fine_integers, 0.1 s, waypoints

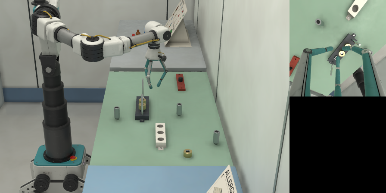R 568 -248 159, -2 0 -100, -99 -11 2, 37, tips 0 -25 199, 21 12 199, -22 13 200. Base. Camera 522 -2314 1109, 0 90 -44, 100 0 0
56842,-24832,15884,23326,-20855,-143,3683,0,-2485,19925,2128,1213,19899,-2157,1283,19980,0,0,0

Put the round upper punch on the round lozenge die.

64887,-26279,12254,23495,-20830,-31,3723,0,-2448,19933,2145,1211,19895,-2106,1255,19935,7,44,1
